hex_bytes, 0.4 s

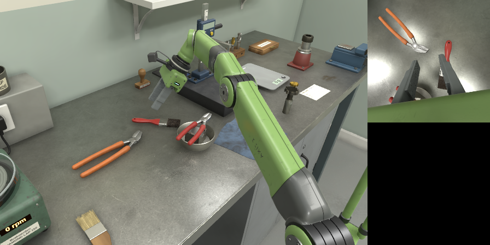R -79 497 799, -53 84 -14, -25 0 97, 42. Camera 603, 2 58 82, 100 -4 0

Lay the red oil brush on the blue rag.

887A74A345EFA6FA7598E
